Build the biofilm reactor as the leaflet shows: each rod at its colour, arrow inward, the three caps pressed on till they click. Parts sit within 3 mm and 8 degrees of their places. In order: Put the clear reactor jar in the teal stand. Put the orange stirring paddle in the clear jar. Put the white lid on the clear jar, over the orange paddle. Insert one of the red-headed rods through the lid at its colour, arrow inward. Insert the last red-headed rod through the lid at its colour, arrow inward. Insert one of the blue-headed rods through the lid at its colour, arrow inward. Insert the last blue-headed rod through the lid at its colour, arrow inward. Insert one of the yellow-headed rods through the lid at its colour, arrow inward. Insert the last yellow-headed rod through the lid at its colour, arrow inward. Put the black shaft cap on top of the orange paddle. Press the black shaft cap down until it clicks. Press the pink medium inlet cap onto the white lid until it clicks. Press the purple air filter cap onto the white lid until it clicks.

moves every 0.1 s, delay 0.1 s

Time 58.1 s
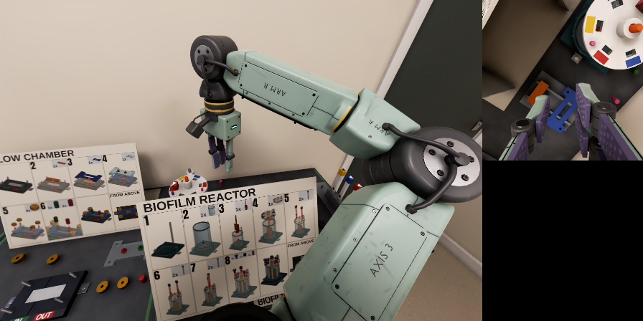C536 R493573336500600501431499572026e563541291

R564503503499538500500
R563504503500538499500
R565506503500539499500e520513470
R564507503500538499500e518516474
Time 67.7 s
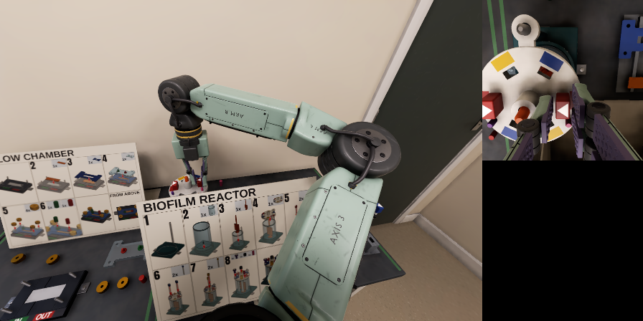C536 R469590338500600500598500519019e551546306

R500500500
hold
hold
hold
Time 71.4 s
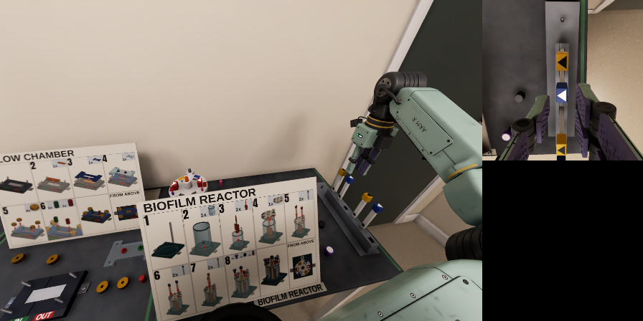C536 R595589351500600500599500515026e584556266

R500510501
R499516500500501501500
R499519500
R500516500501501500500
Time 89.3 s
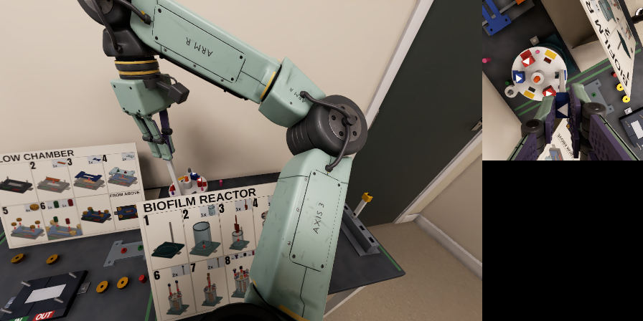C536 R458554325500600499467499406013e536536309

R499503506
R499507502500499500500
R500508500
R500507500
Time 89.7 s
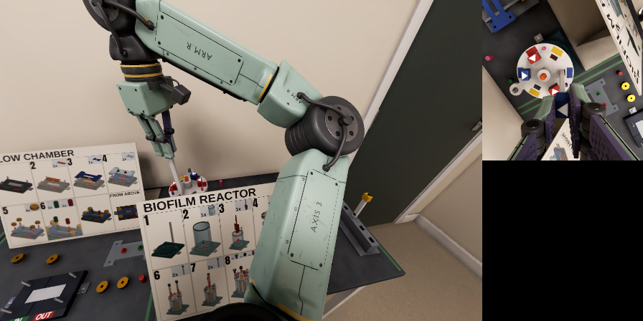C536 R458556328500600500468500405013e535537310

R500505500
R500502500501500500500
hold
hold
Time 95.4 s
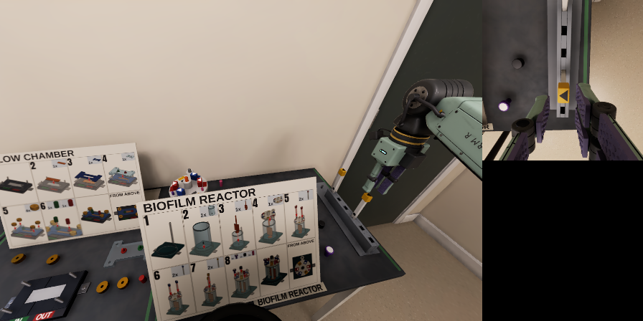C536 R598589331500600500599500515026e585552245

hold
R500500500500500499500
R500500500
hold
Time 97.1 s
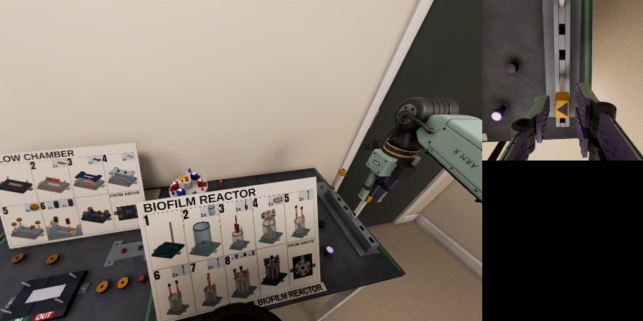C536 R598598331500600500599500514025e587555243

hold
hold
hold
hold
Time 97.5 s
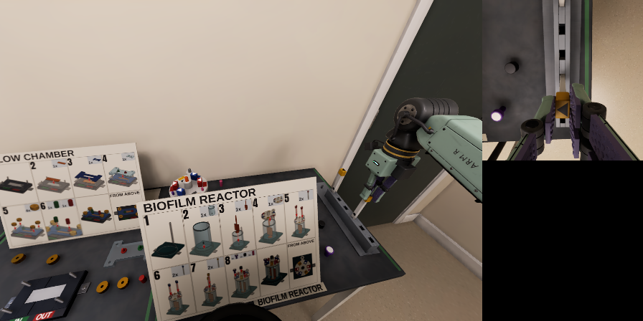C536 R598598331500600500599500514013e587555243

hold
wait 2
R500493500
R500485500
R500475500
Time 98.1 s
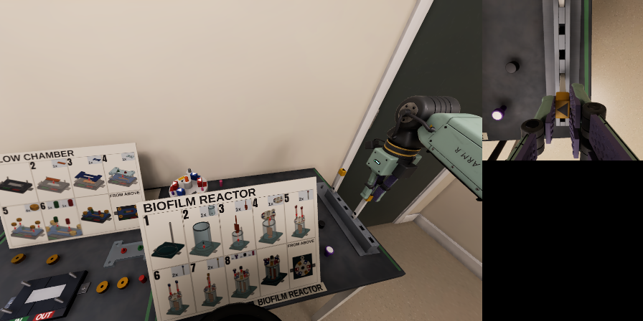C536 R598596331500600500599500514013e587555243

R499469500
R496472501
R490480503500502500500e498496506
R477483506500506500500e500501509
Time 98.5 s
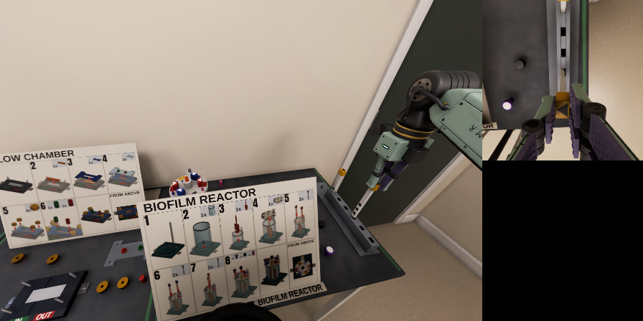C536 R597585331500600500599500513013e585550245

R462484510500509500500e499500513
R448483513500512500500e498499517
R440484514500514501500e497499523
R437485515500515501500e495497527
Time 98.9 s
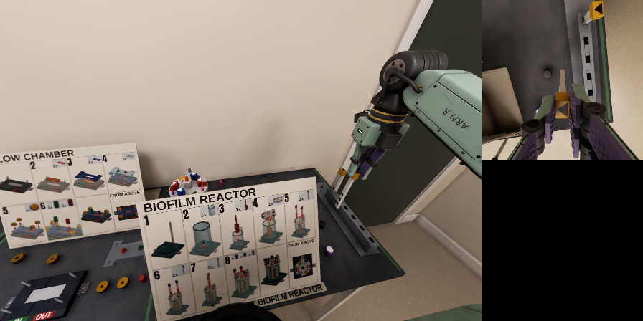C536 R579577336501600501600499498013e584550250

R436485515499515501500e492494529
R435485512500515500500e489490529
R434485508500515500500e488489527
R433485503500516501500e487490527
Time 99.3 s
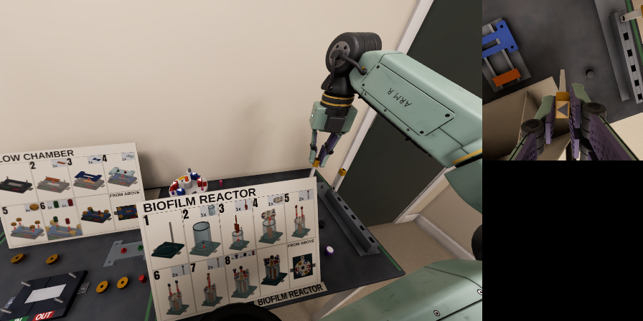C536 R551571341501600500597499477013e581547262

R434485500500516501500e484485524
R436486495500516501500e482484521
R434485490500516501500e480481518
R435485485500516501500e480485520
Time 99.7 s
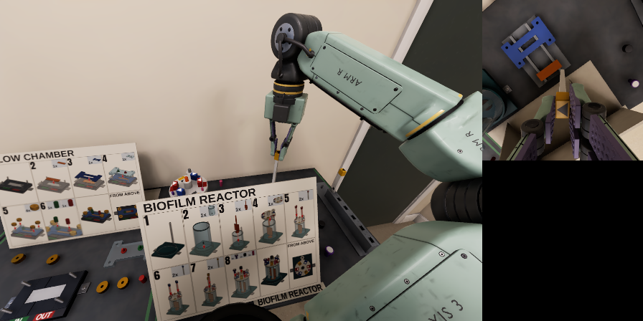C536 R523565340501600500589500455013e574540272

R435485482500516501500e479486522
R436486480500515501500e477490526
R439486480500515501500e475493530
R446488482500513501500e475493526
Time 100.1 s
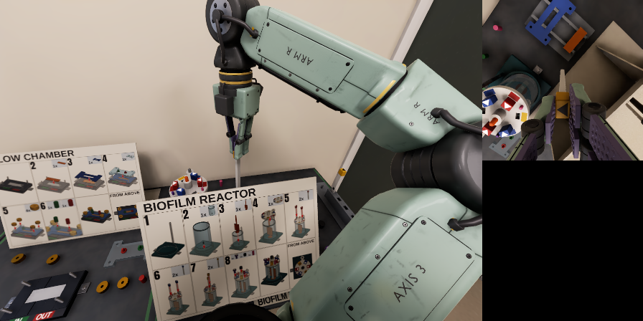C536 R496558332501600501577500436013e564534282

R454490485499511501500e475494523
R468492490499508501500e481498519
R480495494500505501500e488500513
R492498497e495501506
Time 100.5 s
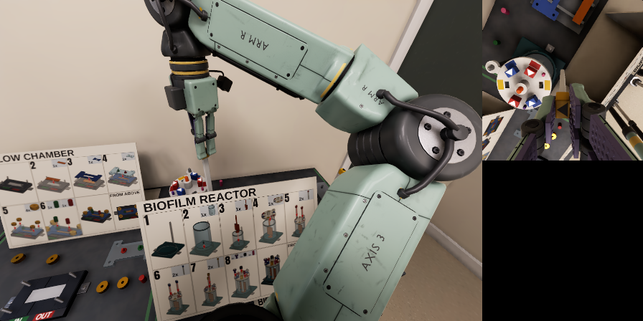C536 R478554326500600500567500426013e554531292

R498500499500501500500e499501502
hold
hold
R495500502
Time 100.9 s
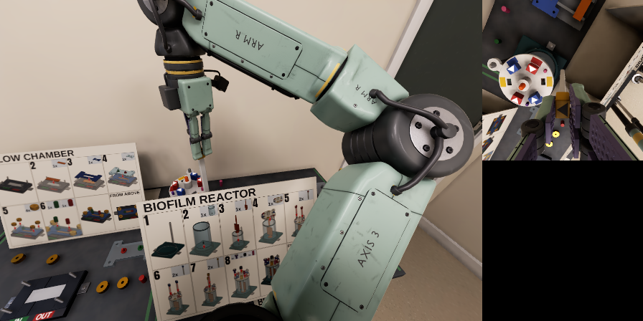C536 R477554325500600500565500424013e552532293

R489500504e492501509
R482500508500499500500e485502515
R478501510e482502517
R480501509500499501500e483501514
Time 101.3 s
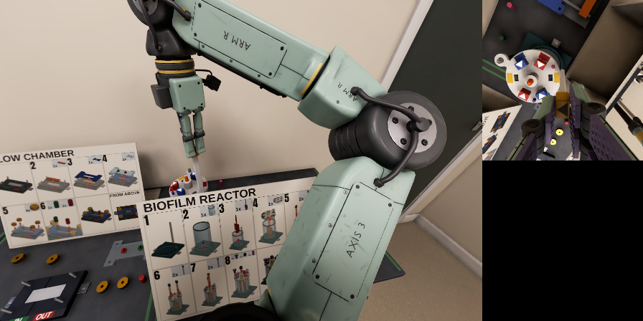C536 R471554328500600500566500425013e549532297

R486501506e490501509
R494503502e496502505
R498506501
R500508500
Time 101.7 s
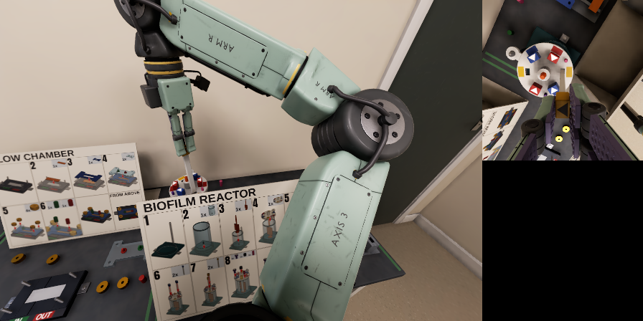C536 R466555330499600500567500425013e543532301

R500508500
R500505500
hold
hold
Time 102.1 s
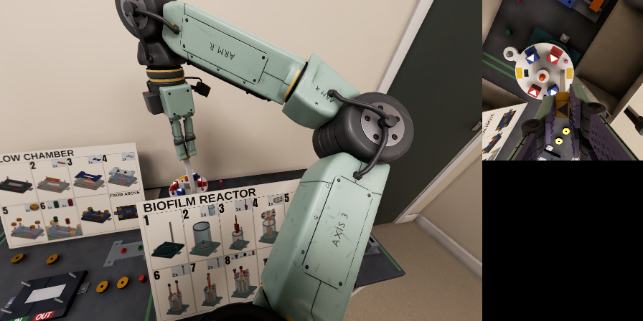C536 R466558330499600500567500425013e544533302

R500506500
R500513500
R500523500
R500532500
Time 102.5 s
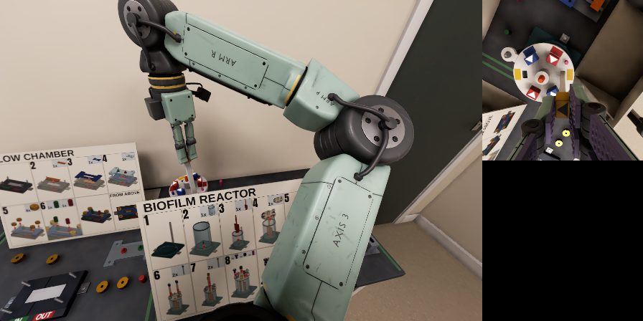C536 R466562330499600500567500425013e545534302

R500541500
R500546500500499500500e510520507
R500544500e509520507
R500537500500500500500e507516505
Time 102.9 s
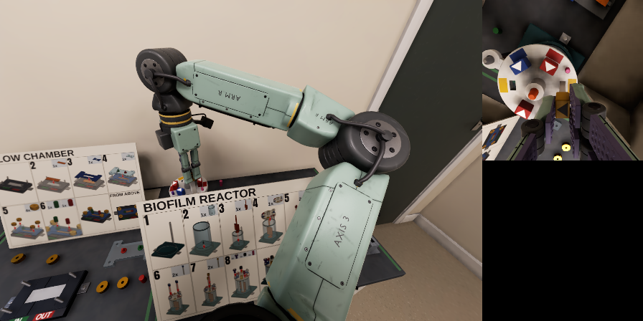C536 R466579330499600500567500426013e550541304

R500525500e505510503
R500515500500500500510e503506502
R500507500500500500506
hold
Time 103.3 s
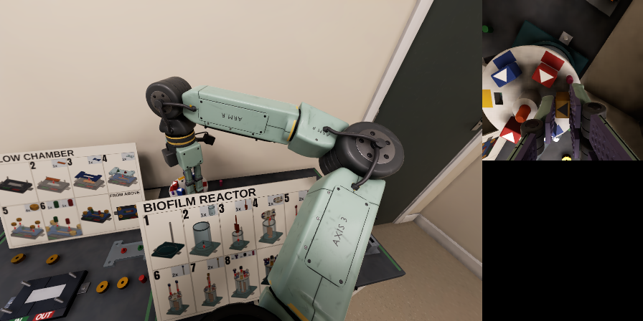C536 R466589330499600500567500426016e552546306

hold
R500500500
hold
hold
hold
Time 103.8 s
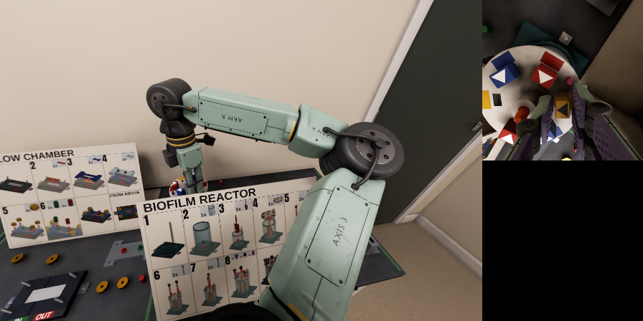C536 R466590330500600500567500426019e552546306

R500494500
R501488500
R506486501500499500500
R514488503500497500500
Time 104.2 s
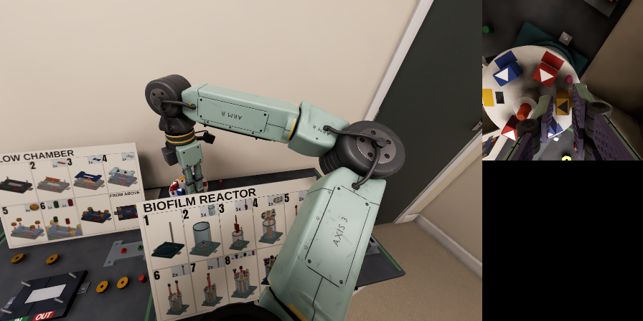C536 R466587330500600500567500426019e552545305

R529492507500493500500
R545495511500490500507
R556499514500488500500
R564501515500486500500e535516471
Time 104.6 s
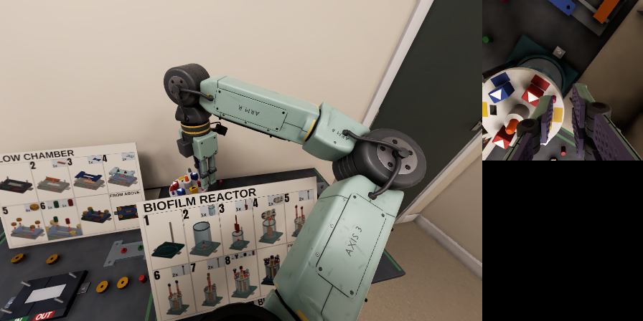C536 R478583333499600500574500432021e559548301

R565503515500485499500e532508465
R567503516500485499500e528503462
R565504516500485499500e522498462
R566504516500485499500e518502468
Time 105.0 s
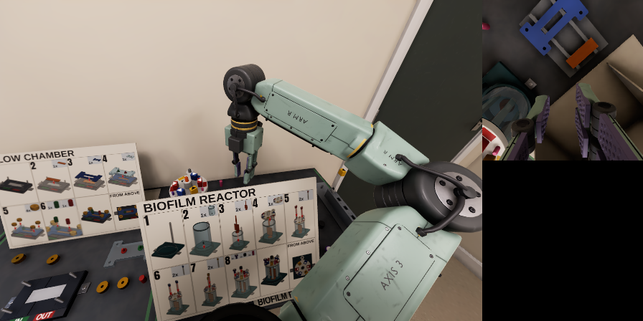C536 R506584339499600500586501449026e573554287

R566503516501485499500e514500470
R565503516501485500500e511501476
R566504516500485499500e507496478
R567504517500485499500e505498485
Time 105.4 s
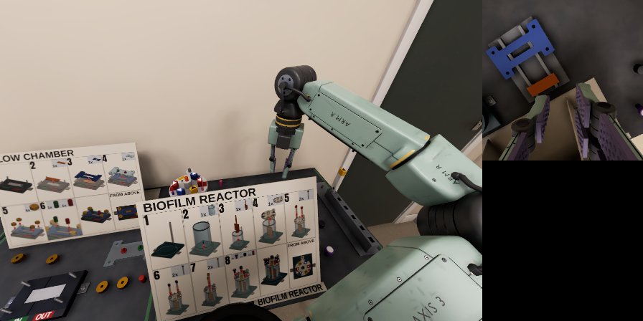C536 R534586346499600500595501470026e580554274

R567503517501485499500e504503493
R566503516501485499500e504509499
R565504516501485499500e500501502
R565504517500485499500e496496506
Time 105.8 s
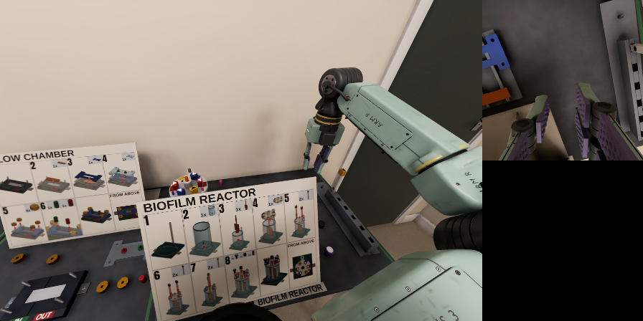C536 R563587353499600500600501491026e582556270

R559503515500487499500
R550503513501489499500
R533502510501492499500
R521501507501495498500
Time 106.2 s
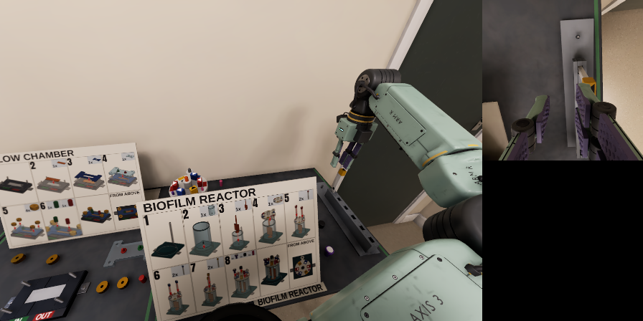C536 R588589359498600500599502511026e581556274

R509500505
hold
hold
hold
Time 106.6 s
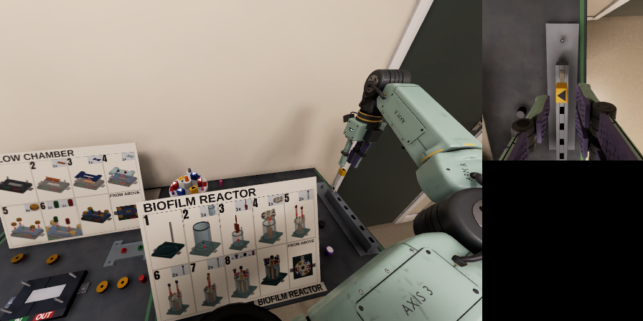C536 R594589361500600500599500515026e580556276

R499504500
R499509500
R500516500500501500500
R500519500
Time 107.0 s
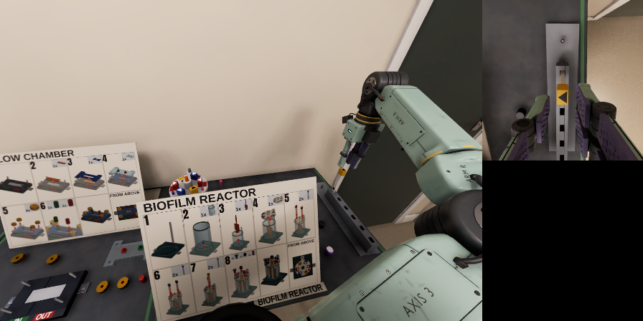C536 R593591361500600500599500515026e580557276

R500516500
R500510501
hold
hold
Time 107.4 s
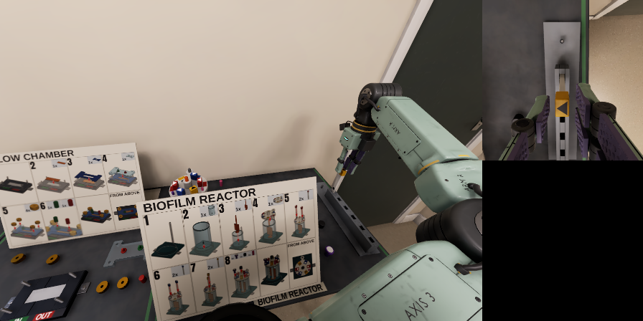C536 R593597361500600500599500514026e582560274

R500500500500500500474
hold
hold
hold
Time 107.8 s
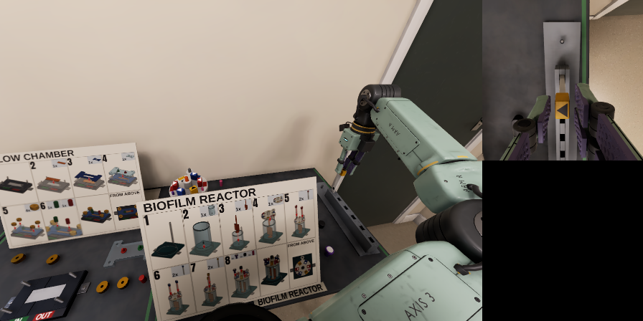C536 R593597361500600500599500514021e582560274

hold
hold
hold
hold
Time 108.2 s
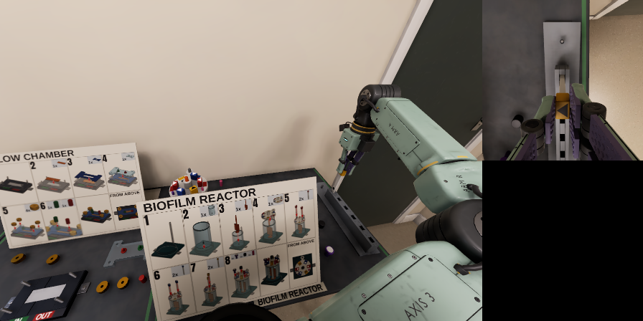C536 R593598361500600500599500514013e582560274

R500494500
R500486500
R499475500
R499469500
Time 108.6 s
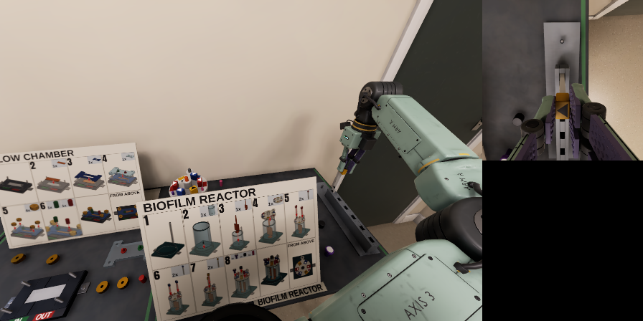C536 R593595361500600500599500514013e581559275

R497472500500499500500
R492479500500497500500
R479482501500491500500
R466482501500486500500
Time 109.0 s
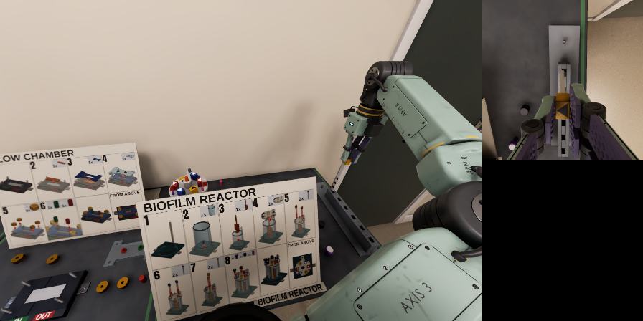C536 R592583361500600500599500516013e578553277

R452482501500481500500
R442482502500477500500
R437484502499475500500
R435484502499474501500
